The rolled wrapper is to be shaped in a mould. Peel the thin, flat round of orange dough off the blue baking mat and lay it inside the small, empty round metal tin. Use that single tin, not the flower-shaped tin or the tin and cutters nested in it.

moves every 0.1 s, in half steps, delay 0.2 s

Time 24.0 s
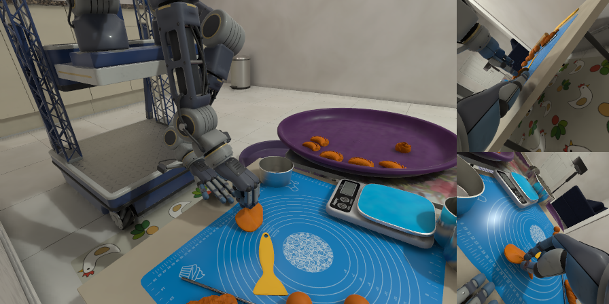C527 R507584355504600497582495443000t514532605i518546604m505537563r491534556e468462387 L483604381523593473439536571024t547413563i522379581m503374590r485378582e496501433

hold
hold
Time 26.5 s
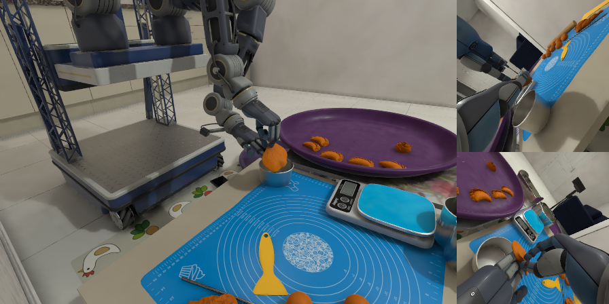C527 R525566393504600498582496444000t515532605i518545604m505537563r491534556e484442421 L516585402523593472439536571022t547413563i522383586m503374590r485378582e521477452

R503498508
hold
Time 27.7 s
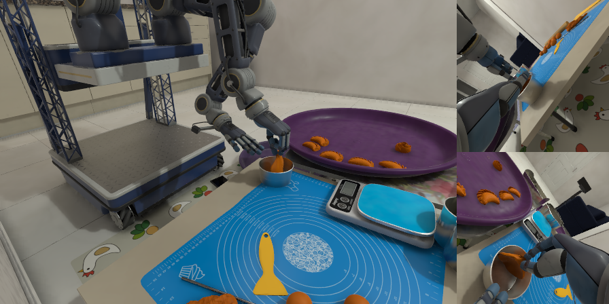C527 R532576393503600497582496444000t515532605i518545605m505537563r491534556e488455421 L501589419523593472439536571022t547413563i522382585m503374590r485378582e521488454

R479522515502500503500 L478492532
R469522522 L490494517
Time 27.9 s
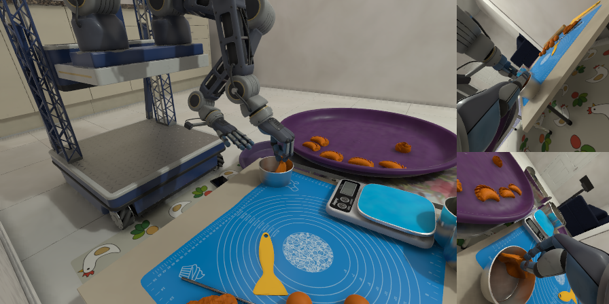C527 R534580392503600498582497444000t515532605i518545605m505537563r491534556e488458421 L496587424523593472439536571022t547413563i522382585m503374590r485378582e521489455

R469522522502500503500
R481522515503500505500
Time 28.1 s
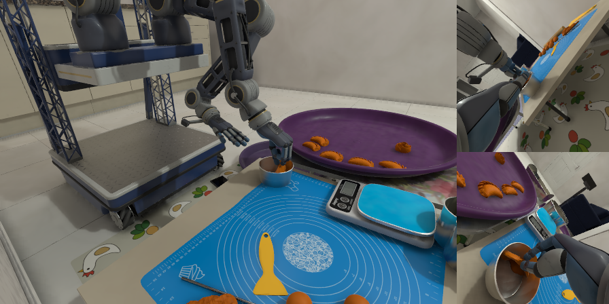C527 R531582394501600499582498443000t515532605i518545605m505537563r491534556e488459421 L494586427523593473439536571022t547413563i522382585m503374590r485378582e521490455

R495522506
R503520501
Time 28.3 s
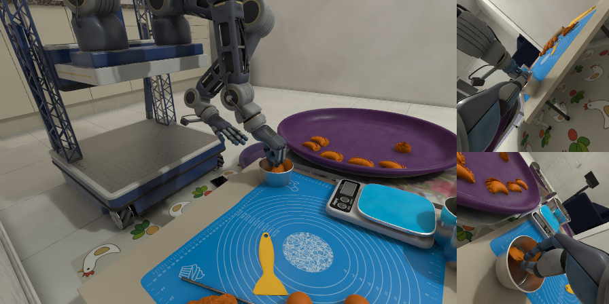C527 R527585396500600500582500443000t515532605i518545605m505537563r491534556e489460421 L494586428523593473439536571022t547413563i522382585m503374590r485378582e521490455

R508516497
R506508498
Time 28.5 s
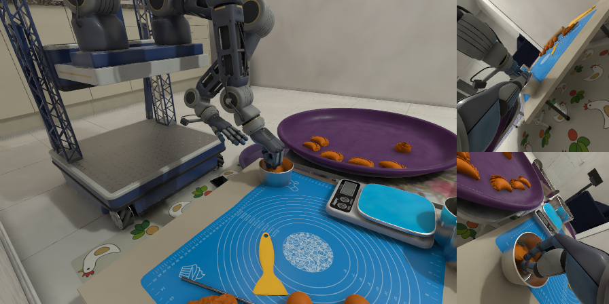C527 R527588397499600500582501443000t515532605i518545605m505537563r491534556e489463421 L494586428523593473439536571022t547413563i522382585m503374590r485378582e521490455

R502502499
hold
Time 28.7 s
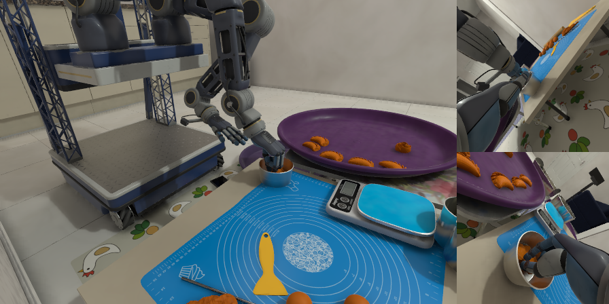C527 R528590396499600501582501443000t515532605i518545605m505537563r491534556e489464421 L494586428523593473439536571022t547413563i522382585m503374590r485378582e521490455

hold
Rt498494500i497503500
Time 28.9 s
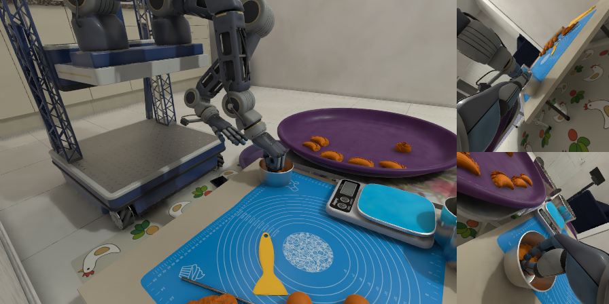C527 R528590396499600500582501443000t515532605i518545605m505537563r491534556e489465421 L494586427523593473439536571022t547413563i522382585m503374590r485378582e521490455

R502498499t497493500i494509501
R503496498t497493500
Rt499497500i497505500
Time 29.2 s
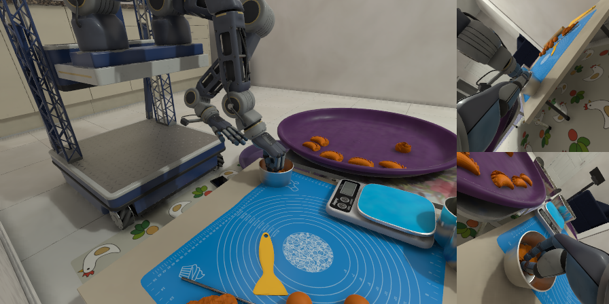C527 R529590396499600500582501443001t513529605i516548605m505537563r491534556e489465421 L494586427523593473439536571022t547413563i522382585m503374590r485378582e521490455

R502492499
R502486499t500501500
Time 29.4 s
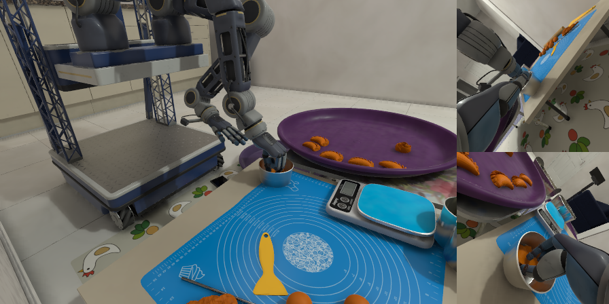C527 R529590396499600500582501443007t512526605i513553606m505537563r491534556e489464421 L494586427523593473439536571022t547413563i522382585m503374590r485378582e521490455

R500472500
R498454501t500501500
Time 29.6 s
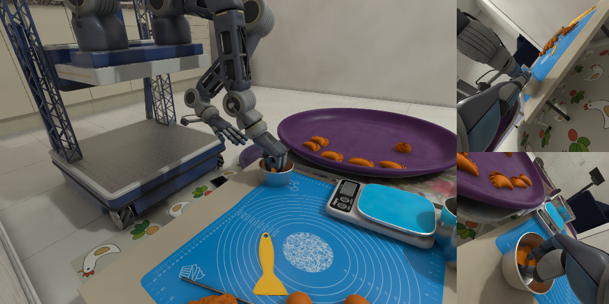C527 R529588396499600500582501443006t512526605i513552605m505537563r491534556e489463421 L494586427523593473439536571022t547413563i522382585m503374590r485378582e521490455

R498430501
R497416502
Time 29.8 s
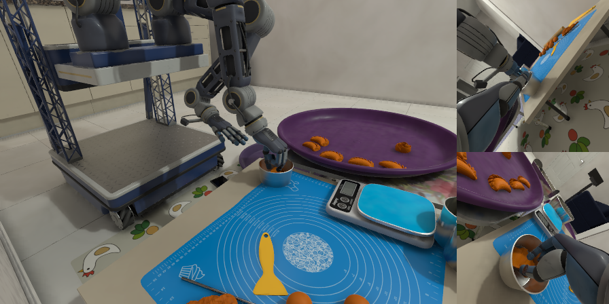C527 R529584396499600500582501443006t512526605i513552605m505537563r491534556e488459421 L494586427523593473439536571022t547413563i522382585m503374590r485378582e521490455

R495412503
R492414506501500502500
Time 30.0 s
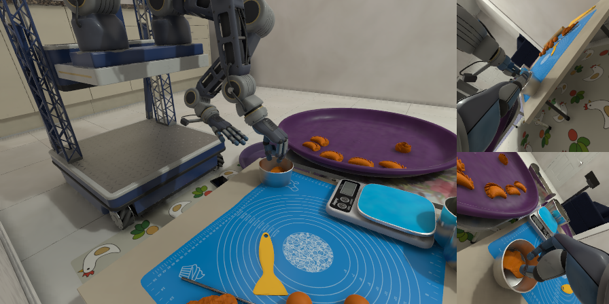C527 R529575396499600500582501443006t512527605i513552605m505537563r491534556e487450422 L494586427523593472439536571022t547413563i522382585m503374590r485378582e521490455

R490428507
R490448507
